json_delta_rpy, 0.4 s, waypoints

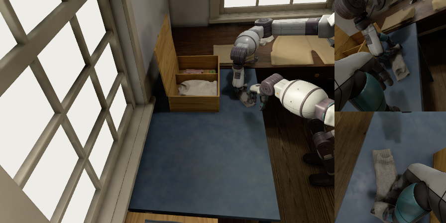R 675 -33 41, -18 -51 -84, 25 80 -54, 5, tips 22 41 154, 29 66 155, 6 67 154. L 606 215 109, 0 0 -100, -47 88 0, 50, tips 21 -23 153, 30 -94 154, 5 -93 154. Base. Camera 829 1407 1156, 18 -72 -67, -98 -14 -11

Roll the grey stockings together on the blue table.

{"right": {"position": {"x": 0.1, "y": 6.6, "z": -1.4}, "rotation": {"roll": 7.4, "pitch": -2.4, "yaw": 3.0}, "grip": 0.27, "thumb": {"thumb_x": 0.1, "thumb_y": -8.6, "thumb_z": -0.6}, "index": {"index_x": 1.2, "index_y": 18.5, "index_z": -0.3}, "middle": {"middle_x": 0.1, "middle_y": 16.7, "middle_z": 1.1}}, "left": {"position": {"x": -0.1, "y": -0.1, "z": 0.1}, "thumb": {"thumb_x": -0.2, "thumb_y": 0.3, "thumb_z": 0.1}, "index": {"index_x": 0.0, "index_y": 0.1, "index_z": 0.0}}, "base": {"forward": 0.1, "left": 0.1, "turn_left": 0.0}}
